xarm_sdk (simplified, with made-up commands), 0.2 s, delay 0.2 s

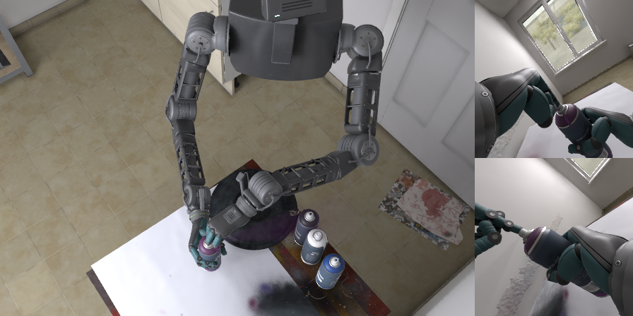R 664 -145 151, 61 79 0, 79 -61 0, 29, tips 12 22 122, 20 70 123, 4 61 124, -13 68 121. L 647 -163 249, 36 -36 -86, -61 61 -51, 0, tips 21 -44 80, 18 -47 124, 6 -44 74, -10 -40 66. Camera 1129 -29 1599, -49 -5 -87, -9 100 -1
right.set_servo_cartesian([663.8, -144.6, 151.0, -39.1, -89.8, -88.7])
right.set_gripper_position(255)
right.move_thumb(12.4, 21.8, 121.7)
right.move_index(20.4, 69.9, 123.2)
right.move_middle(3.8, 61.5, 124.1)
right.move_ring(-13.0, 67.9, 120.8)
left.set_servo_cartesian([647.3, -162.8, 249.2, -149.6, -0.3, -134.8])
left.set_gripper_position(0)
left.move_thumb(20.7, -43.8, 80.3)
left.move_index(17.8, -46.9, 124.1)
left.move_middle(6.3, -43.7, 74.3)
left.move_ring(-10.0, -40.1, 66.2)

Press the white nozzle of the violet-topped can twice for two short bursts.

right.set_servo_cartesian([664.7, -144.0, 157.6, 45.4, -89.6, -173.1])
right.set_gripper_position(126)
right.move_thumb(17.3, 57.3, 110.1)
right.move_index(20.1, 49.6, 117.9)
right.move_middle(4.4, 51.4, 120.0)
right.move_ring(-12.5, 62.7, 119.7)
left.set_servo_cartesian([647.5, -161.2, 231.4, -150.1, -0.1, -134.7])
left.move_thumb(20.7, -43.9, 80.1)
left.move_index(16.8, -48.7, 125.1)
left.move_middle(6.1, -43.2, 74.8)
left.move_ring(-10.4, -39.9, 66.0)
